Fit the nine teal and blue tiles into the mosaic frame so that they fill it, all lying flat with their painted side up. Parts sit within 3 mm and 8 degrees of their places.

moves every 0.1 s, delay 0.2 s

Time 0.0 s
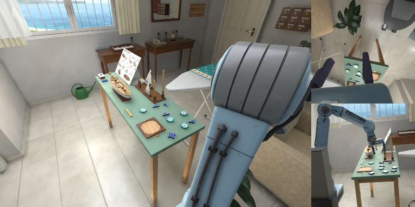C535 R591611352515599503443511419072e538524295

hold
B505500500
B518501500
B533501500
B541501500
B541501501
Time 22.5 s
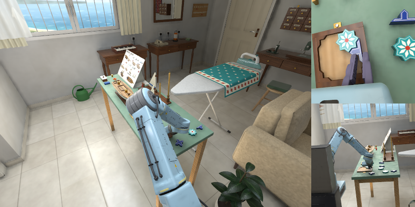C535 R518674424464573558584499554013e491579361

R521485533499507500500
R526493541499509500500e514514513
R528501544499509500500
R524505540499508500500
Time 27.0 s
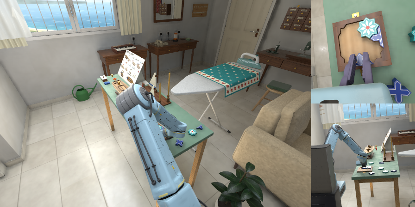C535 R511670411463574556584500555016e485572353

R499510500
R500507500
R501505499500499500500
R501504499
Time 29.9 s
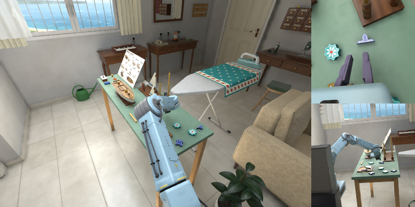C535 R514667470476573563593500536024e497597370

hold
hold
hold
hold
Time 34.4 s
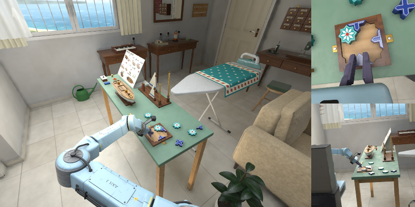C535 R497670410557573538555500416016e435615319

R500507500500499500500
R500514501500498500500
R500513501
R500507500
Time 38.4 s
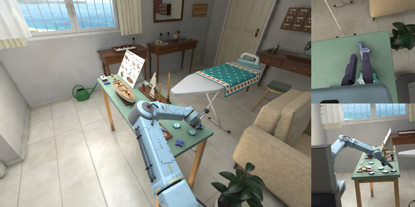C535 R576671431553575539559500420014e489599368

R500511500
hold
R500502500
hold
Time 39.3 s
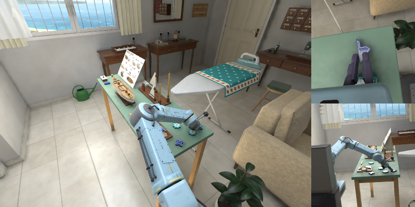C535 R576677431552576539559500420008e490602369

R500500500500500500497
R500496500
R500489500
R494481500
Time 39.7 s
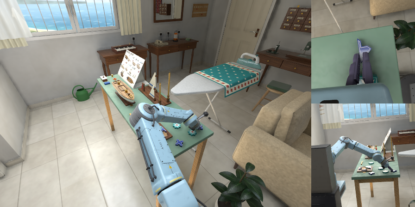C535 R576677431553576539559500420007e490602369

R483475500
R470475499
R459483498500501500500
R452490499
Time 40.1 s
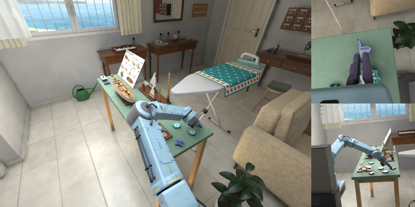C535 R572670431552576539560500420007e487598366

R449494498500502499500e457515477
R450497497
R448499498
R449498498500501500500
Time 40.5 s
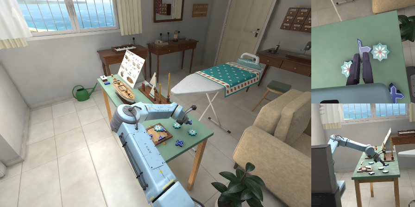C535 R552664430553575539558501419007e470598357

R448499498
R448500498500501500500
R450501499500502500500
R450502498
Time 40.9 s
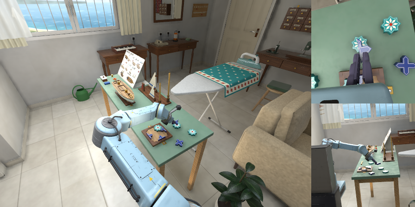C535 R529663428554575538557500418007e456604346

R448502498500501500500
R452505498
R458508499500501500500
R470512499
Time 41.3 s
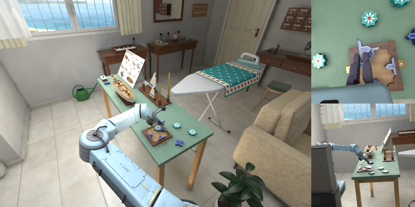C535 R507664427555575537556500417007e446610336

R486516499
R498514500
R501507501
R500501500
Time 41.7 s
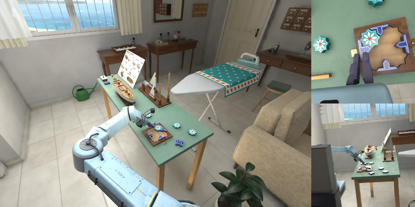C535 R494669426555575536555500416007e442616332

hold
hold
R500501501
R499502501499501500500
R499504500
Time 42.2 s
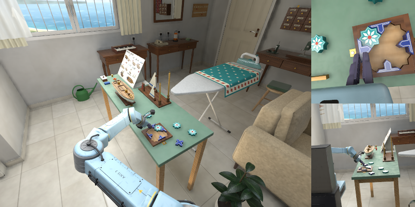C535 R494671427555575536555500416007e442617332

R499505500500500500500
R500507500
R501509500
R501508500
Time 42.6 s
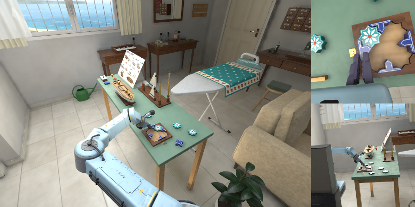C535 R493672427555576535554500416007e443618333

R500505500
hold
R500501500
hold
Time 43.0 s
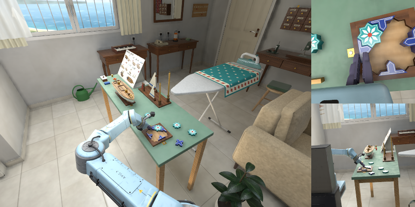C535 R494675427555575536554500416007e443620333

hold
R500501500500500500506
hold
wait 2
R500497500
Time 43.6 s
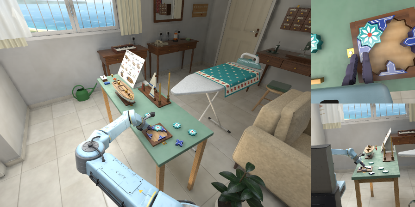C535 R494675427555575536554500416013e443620333

R500492500
R506486501500498500500
R516480502500495500500
R529481504500493501540
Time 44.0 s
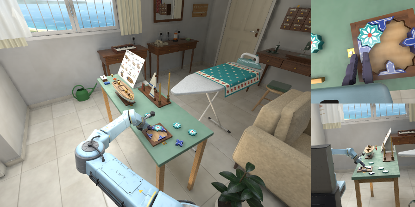C535 R494674427555575536554500416013e443619333

R542487506500490501540
R550493507500489500540
R551496506500489500539
R547499505499490500500
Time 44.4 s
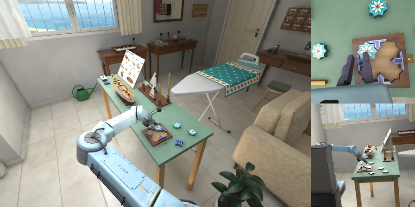C535 R506667429550576541563500422026e446609337

R542500505499491500500
R536501505500491501500
R536502504500491501500
R537504504499492500500e530490519
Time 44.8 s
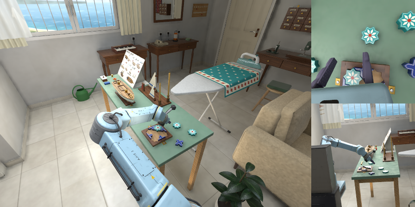C535 R526666431544576548574500433065e460595347

R534505505499492500500e522505518
R524510504500493500500
R515512502500496500500
R505509501500498500500
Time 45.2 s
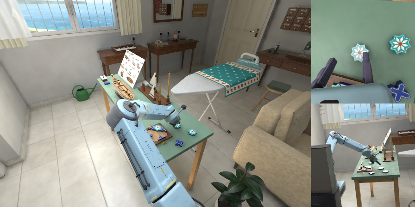C535 R542667433537577552581500442065e474589356

R501503500
hold
hold
R500508500500499500500
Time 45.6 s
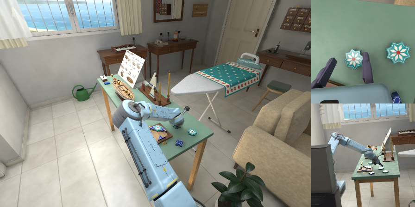C535 R546671434535577554584500445065e476592359

R499515500
R499516500
R500511500
R500506500
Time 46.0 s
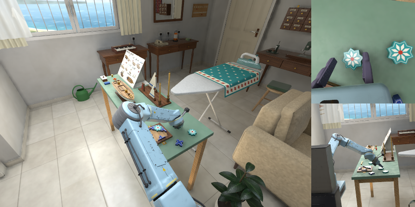C535 R545674434535577554584500446065e476595360

hold
R500500500
R500500500500500499490
hold
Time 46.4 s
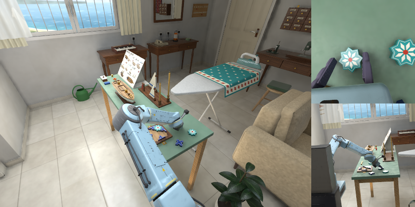C535 R545677434535577554584500446065e475598360

R500500500
hold
R500496500
R500488500500500500496
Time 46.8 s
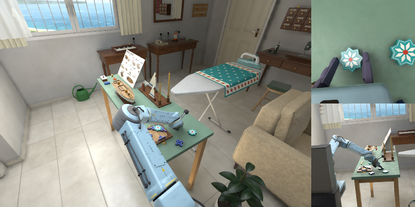C535 R545677434535576554584500446058e475598360

R497480498500498500500
R491475493500493501500
R481476486500490501500
R471482479500487500500
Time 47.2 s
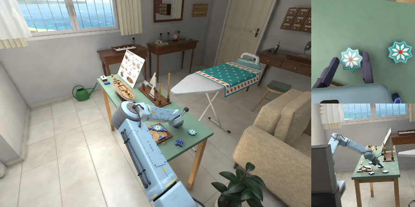C535 R544671433534576555586500448058e475594359

R465490474500486500500e472492475
R464496472500486500500
R467502474500488500500
R473507479500490500500
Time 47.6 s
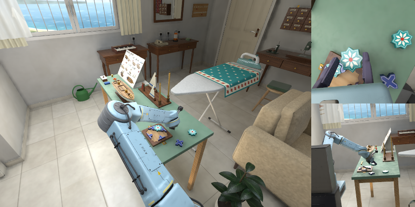C535 R531665423522576561594500466058e467587350

R482512486500492500500
R492515494
R499513499
hold
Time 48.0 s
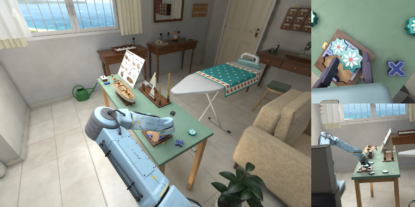C535 R521668415513576563598500480058e458588342

hold
hold
hold
R499502500
R499504500500500499500
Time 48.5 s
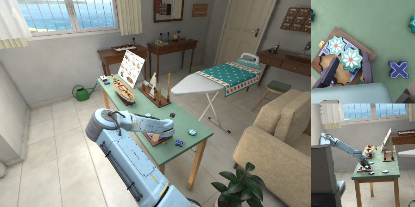C535 R521671415513576563598500480058e458591343

R499505499
R500505499
R500507500
R500509500
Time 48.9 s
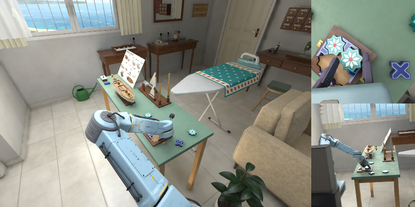C535 R521672415514576563598499480058e457592343

R501507500
R502505499
hold
hold
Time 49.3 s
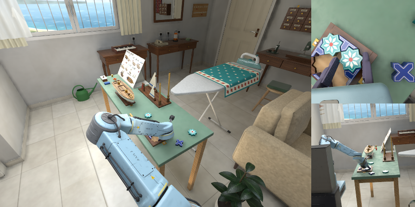C535 R521675415514576563598499480058e457595344

R501501500500500500510
R501501500500500500505
hold
hold
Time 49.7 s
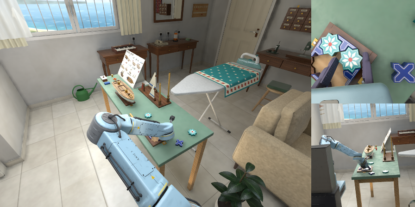C535 R522676415513576563598500480065e457596345

R500498500
R500494500
R502489500
R510483501499501500500
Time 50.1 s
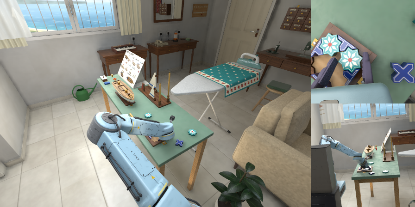C535 R522675415513576563598500480063e457595345

R520479502500502500503e512485505
R533483503500502500500e518491513
R542490504500502500500
R549495505500503500500
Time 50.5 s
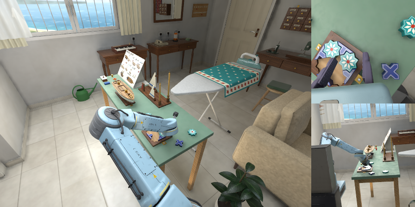C535 R528668415514576563598500478066e460590345

R550498505500503500500
R549500505500502501500
R548502505500502501500
R546504504500503500500e534509522
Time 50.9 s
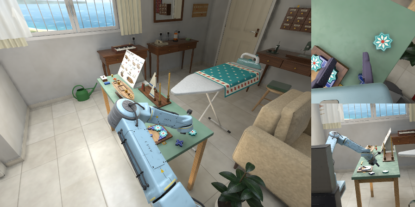C535 R549666418517576562597500474066e473589356

R541507504e530512519
R528510503500502500500e522512514
R514512501
R504508500
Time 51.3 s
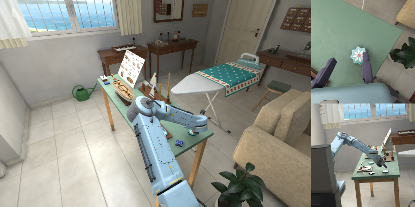C535 R568668420519576562596500471066e489592365

hold
hold
hold
R500508500
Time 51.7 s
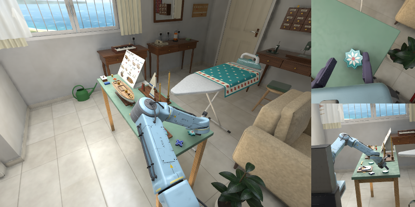C535 R570671420519577562596500470066e492595368

R500515500
R500516501
R500511500
R499507500
